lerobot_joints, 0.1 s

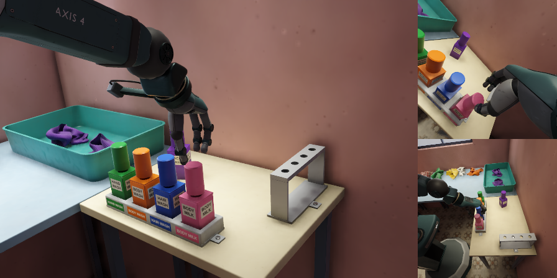R joints -8 -5 118 30 0, 514 82 983, 0 0 -100, 99 14 0, 44, tips 15 18 125, 24 76 125, 7 76 125. Torso joints 469. Base. Camera 7 -395 1269, 71 61 -35, 63 -78 -7
{"j1.pos": -8.3, "j2.pos": -5.3, "j3.pos": 118.1, "j4.pos": 30.1, "j5.pos": 0.0, "grip.pos": 46, "thumb_x.pos": 15.0, "thumb_y.pos": 17.5, "thumb_z.pos": 124.6, "index_x.pos": 24.3, "index_y.pos": 76.5, "index_z.pos": 125.1, "middle_x.pos": 6.6, "middle_y.pos": 76.1, "middle_z.pos": 125.0, "t1.pos": 469.2, "forward.pos": 0.0, "left.pos": 0.0, "turn_left.pos": 0.0}

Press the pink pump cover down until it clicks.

{"j1.pos": -8.3, "j2.pos": -4.6, "j3.pos": 121.5, "j4.pos": 26.0, "j5.pos": -0.1, "grip.pos": 45, "thumb_x.pos": 14.9, "thumb_y.pos": 17.3, "thumb_z.pos": 124.0, "index_x.pos": 24.3, "index_y.pos": 77.0, "index_z.pos": 125.0, "middle_x.pos": 6.5, "middle_y.pos": 76.3, "middle_z.pos": 124.7, "t1.pos": 469.3, "forward.pos": 0.1, "left.pos": 0.0, "turn_left.pos": 0.0}
